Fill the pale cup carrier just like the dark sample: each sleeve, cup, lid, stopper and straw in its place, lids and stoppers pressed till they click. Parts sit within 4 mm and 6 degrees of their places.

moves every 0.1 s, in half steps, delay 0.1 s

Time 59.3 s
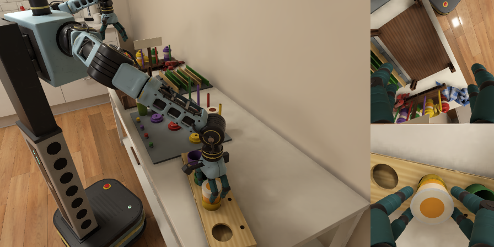C534 R515651384500600500456500590055t519464631i519535631m481535631r481465631e451557401 L394590600500600505400500506112t519566631i519434631m481434631r481566631e321557606

R496464498
R496442502t500498500
R495426511
R489430527m500502500r500499500
R479448552r500499500
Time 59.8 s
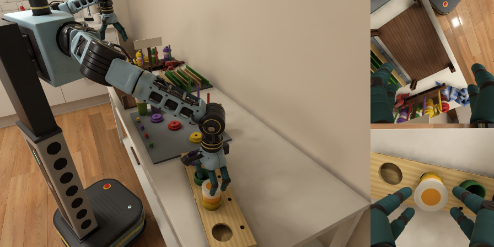C534 R514640386500600500456500590059t518462631i519538631m481537631r481463631e446552398 L394590600500600505400500506112t519566631i519434631m481434631r481566631e321557606

R470470581m500501500
R460484606r500499500
R452494623e473478491
R447496632
R445498634
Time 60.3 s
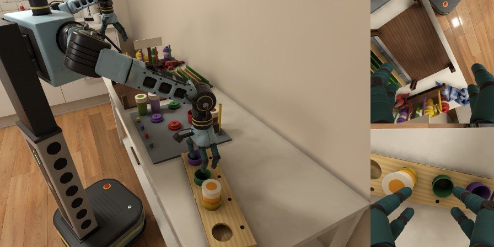C534 R507636407500600499456501590059t518462631i519538631m481538631r481462631e439546396 L394590601500600505400500506112t519566631i519434631m481434631r481566631e321557606

R443500634
R441500635
R439500633
R439498633e519502508
R437498631e527512511
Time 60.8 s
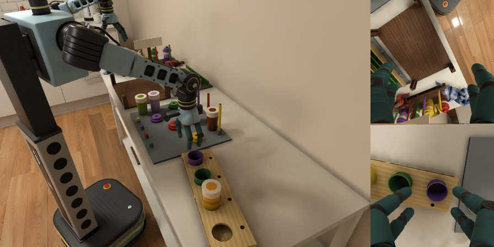C534 R495636435501600499456501590059t518462631i519538631m481538631r481462631e440543397 L394590601500600505400500506112t519566631i519434631m481434631r481566631e321557606

R435500629e536518515
R435500629e546520520
R432500627e555528527
R432498627
R430498626
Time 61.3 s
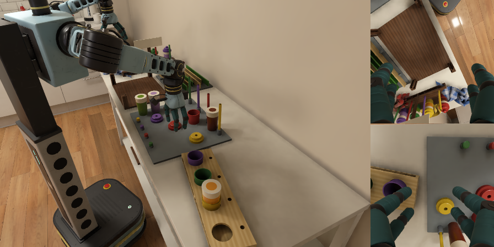C534 R482636462500600499456501590059t518462631i519538631m481538631r481462631e450548401 L394590601500600505400500506112t519566631i519434631m481434631r481566631e321557606

R428498624
R426498622
R426500622
R426500620
R424500620
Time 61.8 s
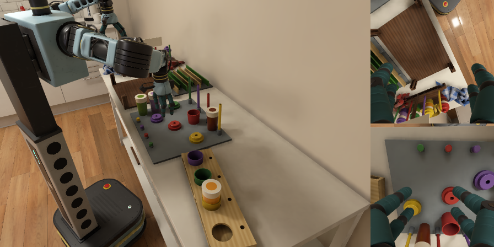C534 R467636488500600499456501590059t518462631i519538631m481538631r481462631e467558416 L394590601500600505400500506112t519566631i519434631m481434631r481566631e321557606

R422498620
R421498618e557558633
R419498617e546550642
R419498615
R417498615
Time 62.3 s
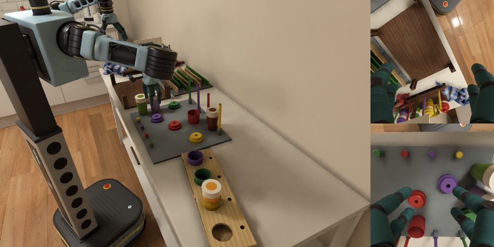C534 R451636513500600499456501590059t518462631i519538631m481538631r481462631e479570443 L394590601500600505400500506112t519566631i519434631m481434631r481566631e321557606

R415498613
R420502604
R429508590
R446518566
R464528542
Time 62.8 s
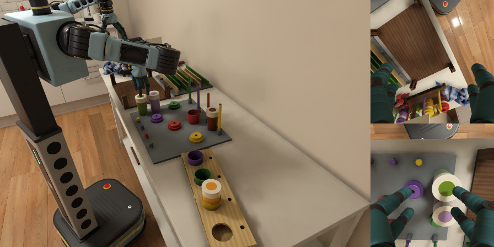C534 R436638535500600499456501590059t518462631i519538631m481538631r481462631e477578471 L394590601500600505400500506112t519566631i519434631m481434631r481566631e321557606

R480528522 L500498496
R491520507
hold
hold
hold
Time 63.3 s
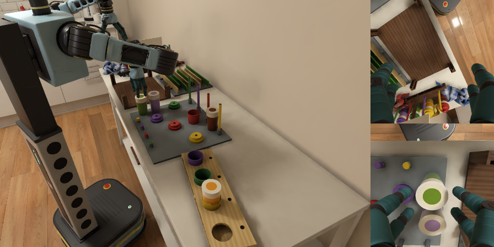C534 R433641538500600500456500590059t518462631i519538631m481538631r481462631e476581474 L394590601500600505400500506112t519566631i519434631m481434631r481566631e321557606

hold
hold
hold
R502500496
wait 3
R500498498
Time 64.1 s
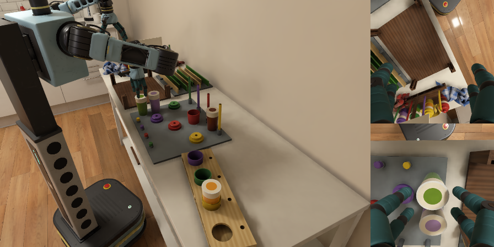C534 R434641537500600500456500590059t518462631i519538631m481538631r481462631e476581474 L394590601500600505400500506112t519566631i519434631m481434631r481566631e321557606

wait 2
R500520500
R500540500t500505500i500495500m500495500r500505500
R500550500
R500548498t500505500i500495500m500495500r500505500
R500530498t500505500i500495500m500495500r500505500
R500516498t500505500i500495500m500495500r500505500
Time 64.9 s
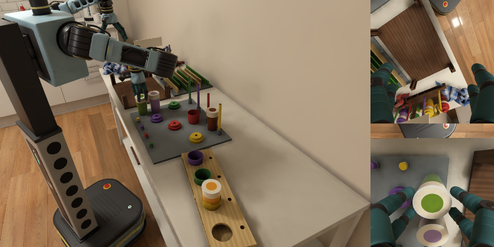C534 R434649538500600500456500590050t518467631i519533631m481533631r481467631e475584474 L394590601500600505400500506112t519566631i519434631m481434631r481566631e321557606

Rt500505500i500495500m500495500r500505500
Rt501500500i500495500m500495500r500505500
Rt500503499m500495499r500505499
R500498498t500510498i500486497m500486497r500514497
R500486498t500516495i500477493m500477493r500523493e504488504
R500470498t500517495i500475492m500475492r500525492
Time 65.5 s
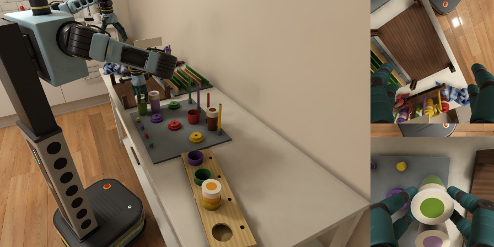C534 R434650538500600500456500590041t519472631i519529631m481529631r481471631e475584474 L394590601500600505400500506112t519566631i519434631m481434631r481566631e321557606

R498458498
R498456498t499515496i500475492
R498468498
hold
R500492498
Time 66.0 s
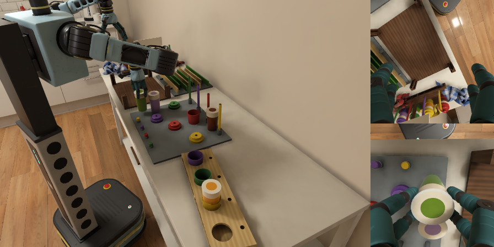C534 R434643538500600500456500590040t519473630i519529631m481529631r481472631e476581474 L394590601500600505400500506112t519566631i519434631m481434631r481566631e321557606

hold
hold
hold
R498476498
R498450498
R500416498
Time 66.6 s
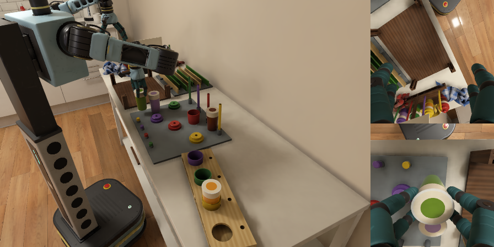C534 R434640538500600500456500590040t519473630i519529631m481529631r481472631e476580474 L394590601500600505400500506112t519566631i519434631m481434631r481566631e321557606

R502398496
R507400491
R516416482
R539444466
R563466447
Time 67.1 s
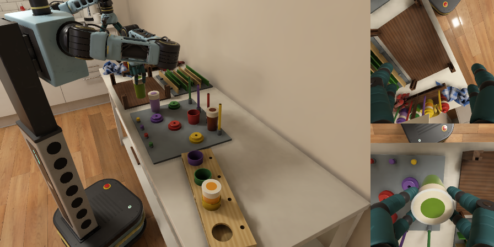C534 R437622535500600500456500590040t519473630i519529631m481529631r481472631e479573472 L394590601500600505400500506112t519566631i519434631m481434631r481566631e321557606

R583486427
R594498412e509472370
R597504404e498466363
R597504400
R594504398
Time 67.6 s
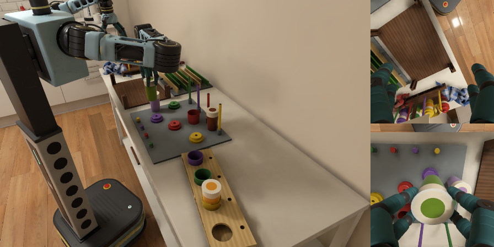C534 R456621518500600501456499590040t519473630i519529631m481529631r481472631e480567445 L394590601500600505400500506112t519566631i519434631m481434631r481566631e321557606

R592504396
R588506393
R586506391
R581504387
R577504386
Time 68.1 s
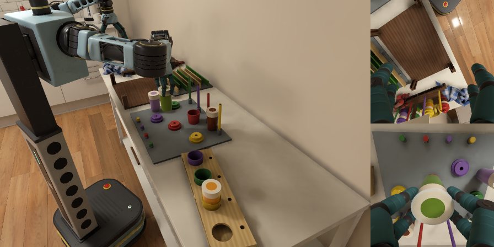C534 R475623496499600501456499590040t519473630i519529631m481529631r481472631e470558419 L394590600500600505400500506112t519566631i519434631m481434631r481566631e321557606

R573504382
R568504381
R566504379e434468440
R562504377e437472450
R558502376e440474458
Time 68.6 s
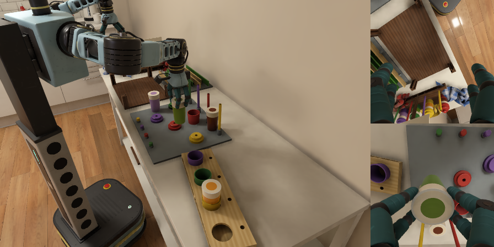C534 R490624471499600501456499590040t519473630i519529631m481529631r481472631e455550405 L394590600500600505400500506112t519566631i519434631m481434631r481566631e321557606

R554504372e444476465
R549504370e449480471
R545504369e453488475
R541504369
R537504368
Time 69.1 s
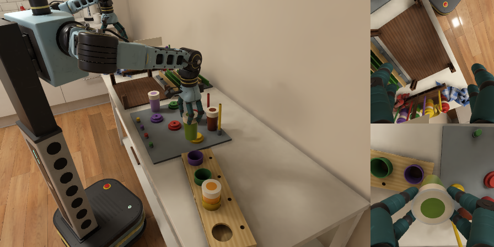C534 R501626443500600501456499590040t519473630i519529631m481529631r481472631e444546398 L394590600500600505400500506112t519566631i519434631m481434631r481566631e321557606

R533504366
R531504368
R526510375
R519518390
R512524416
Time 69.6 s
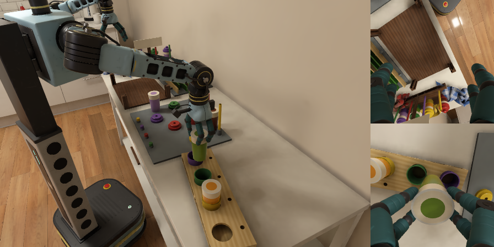C534 R508628416499600501456499590040t519473630i519529631m481529631r481472631e439546396 L394590600500600505400500506112t519566631i519434631m481434631r481566631e321557606

R507526445
R501518472t500514497m501475492r501523493
R499508490
hold
hold
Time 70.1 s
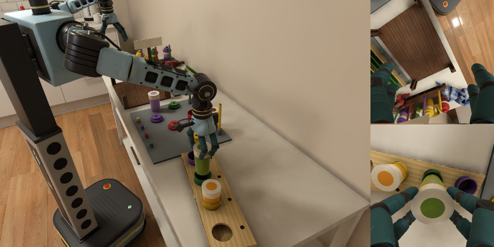C534 R509632409500600500456500590040t519472630i519529631m481529631r481472631e440546396 L394590600500600505400500506112t519566631i519434631m481434631r481566631e321557606

hold
hold
hold
R496496502
hold
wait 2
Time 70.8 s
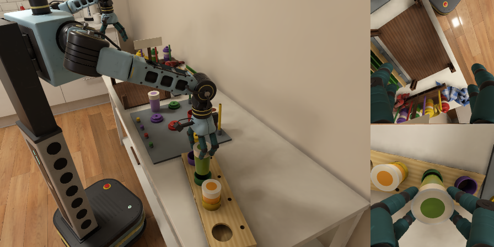C534 R509632410500600500456500590040t519472630i519529631m481529631r481472631e440546396 L394590600500600505400500506112t519566631i519434631m481434631r481566631e321557606

R496514500
R498534500
R498550500
R498558500
R496560498
R496558500e521522508
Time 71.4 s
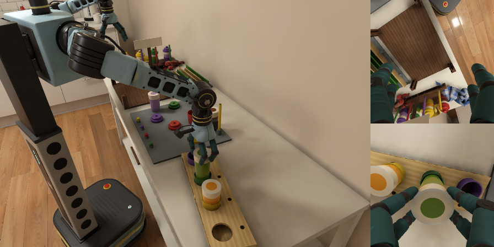C534 R509640410500600500456500590040t519472630i519529631m481529631r481472631e443548397 L394590600500600505400500506112t519566631i519434631m481434631r481566631e321557606

R496548500
R496536500i501475492m501475492r501523493
R498520500i501475492m501475492r501523493
Ri501475492m501475492r501523493
Ri501475492m501475492r501523493
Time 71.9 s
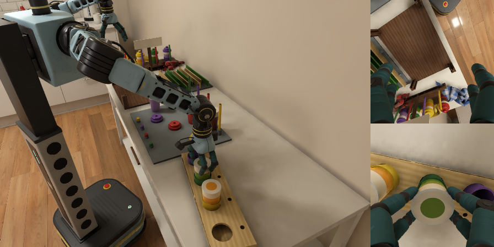C534 R509650410500600500456500590040t519472630i519529631m481529631r481472631e447552399 L394590600500600505400500506112t519566631i519434631m481434631r481566631e321557606

Ri501475492m501475492r501523493
Ri501475492m501475492r501523493
Ri501475492m501475492r501523493
R496498498t500507499i501487497m501487497r501512498
Rt500501500i500501500m500501500r500501500
Rt500498500i500502500m500502500r500498500
Rt500496500i500504500m500504500r500496500
R498498500t500494500i500505500m500505500r500495500
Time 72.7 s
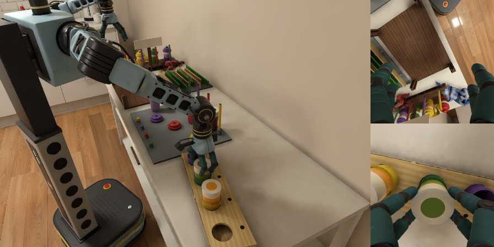C534 R509650410500600500456500590046t519470631i519532631m481531631r481469631e446552399 L394590600500600505400500506112t519566631i519434631m481434631r481566631e321557606

Rt499494500i500505500m500505500r500494500
Rt499497500i500503500m500503500r500497500
Ri500501500m500501500
R498486500t500498500i500502500m500502500r500497500
R498464500
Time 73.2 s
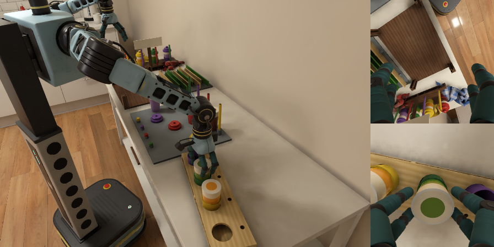C534 R509650410500600500456500590055t518465631i519536631m481535631r481465631e446552398 L394590600500600505400500506112t519566631i519434631m481434631r481566631e321557606

R496442502t500498500m500502500
R493428509
R484432526t500499500i500501500m500501500
R475450549i500501500m500501500
R463470576
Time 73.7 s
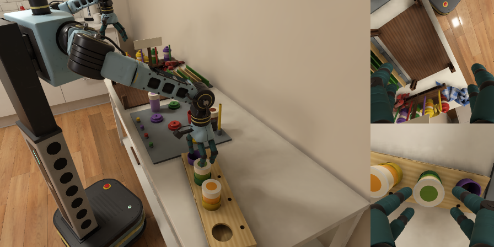C534 R507638413500600500456500590058t518463631i519537631m481537631r481463631e441547396 L394590600500600505400500506112t519566631i519434631m481434631r481566631e321557606

R454486601
R445494618e502496502
R442498626
R440498629
R440498629
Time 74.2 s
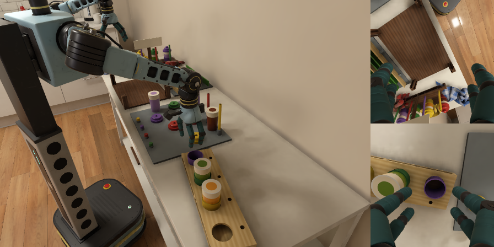C534 R497636437500600499456501590059t518463631i519537631m481537631r481463631e442546397 L394590600500600505400500506112t519566631i519434631m481434631r481566631e321557606

R440498629
R440498629
R440498629
R440500629
R440500629
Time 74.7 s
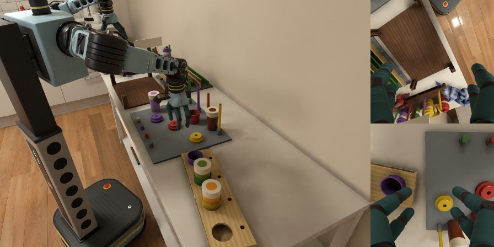C534 R485636464500600499456501590059t518463631i519537631m481537631r481463631e453549403 L394590600500600505400500506112t519566631i519434631m481434631r481566631e321557606

R440500629
R440498627
R440498627
R440498627
R442498628
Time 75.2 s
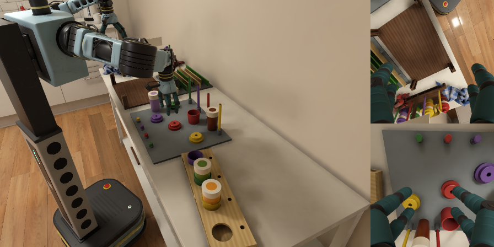C534 R474636489500600499456501590059t518463631i519538631m481537631r481463631e466557414 L394590600500600505400500506112t519566631i519434631m481434631r481566631e321557606

R442498628e562546622
R440498629
R442498626
R440498627
R440500627
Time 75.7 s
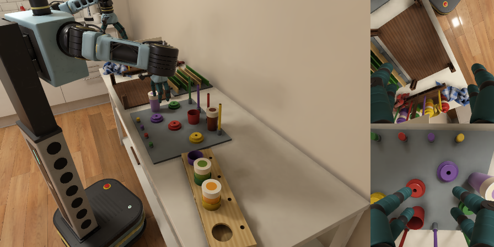C534 R461636519500600499456501590059t518463631i519538631m481537631r481463631e480569446 L394590601500600505400500506112t519566631i519434631m481434631r481566631e321557606

R442498624
R445502616
R454508601
R463518576
R477528549
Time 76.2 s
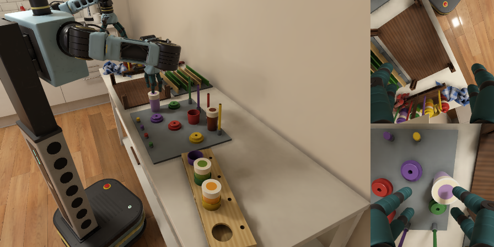C534 R451638542500600499456501590059t518463631i519538631m481537631r481463631e479575472 L394590601500600505400500506112t519566631i519434631m481434631r481566631e321557606

R488528523
R495520509
hold
R500502498
hold
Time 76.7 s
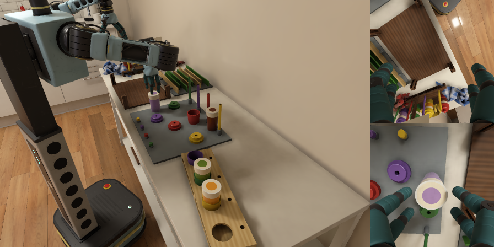C534 R449641546500600500456500590059t518463631i519538631m481537631r481463631e477577475 L394590601500600505400500506112t519566631i519434631m481434631r481566631e321557606

hold
hold
hold
R500500496
hold
R502500496
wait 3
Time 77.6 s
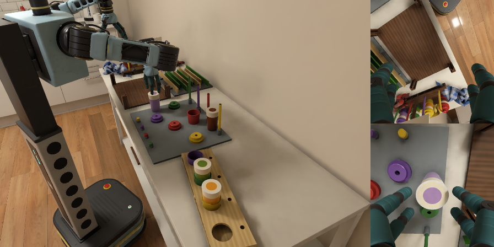C534 R450642545500600500456500590059t518463631i519538631m481537631r481463631e477577475 L394590601500600505400500506112t519566631i519434631m481434631r481566631e321557606

R498518498
R498538498t500505500i500495500m500495500r500505500
R498550498
R498548498t500505500i500495500m500495500r500505500
R498532496t500505500i500495500m500495500r500505500
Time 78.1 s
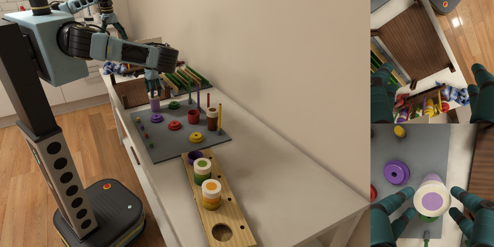C534 R450649545500600500456500590050t518467631i519534631m481534631r481467631e476580475 L394590601500600505400500506112t519566631i519434631m481434631r481566631e321557606

Rt500505500i500495500m500495500r500505500
Rt500505500i500495500m500495500r500505500
Rt500499500i500495500m500501500r500505500
Rt500503499i500495499m500495499r500505499
R500498498t500509498i500486497m500484497r500514497
R500486498t500516496i500477493m500475493r500523493
R500470498t500516496i500475492m500474492r500525492e504482504
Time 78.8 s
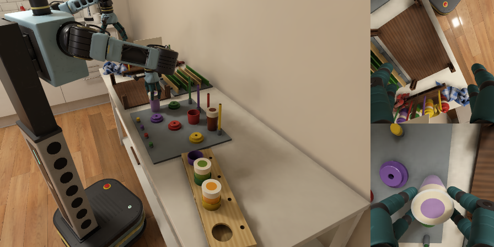C534 R450650545500600500456500590041t519472630i519529631m481530631r481471631e476580475 L394590601500600505400500506112t519566631i519434631m481434631r481566631e321557606

R498458500
R498456500
R498466498
hold
R500492498
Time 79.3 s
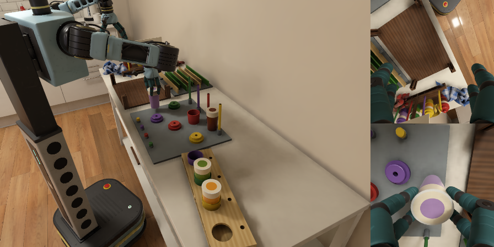C534 R449643545500600500456500590039t519473630i519528631m481529631r481471631e477577475 L394590601500600505400500506112t519566631i519434631m481434631r481566631e321557606

hold
hold
R508492479
R520484456
R535478424
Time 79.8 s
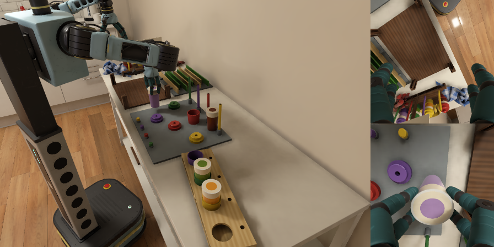C534 R451642543500600500456500590039t519473630i519528631m481529631r481471631e478576472 L394590601500600505400500506112t519566631i519434631m481434631r481566631e321557606

R546474399
R555474382
R558474376
R558476374
R558478374
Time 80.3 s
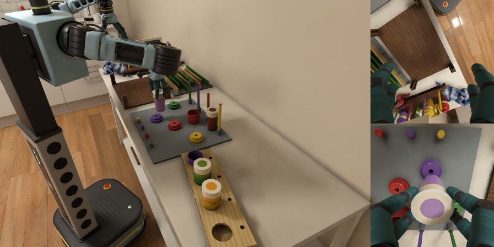C534 R462637520500600501456499590039t519473630i519528631m481529631r481472631e480570446 L394590601500600505400500506112t519566631i519434631m481434631r481566631e321557606

R558478374
R558476374
R560476371
R560476371
R560478371
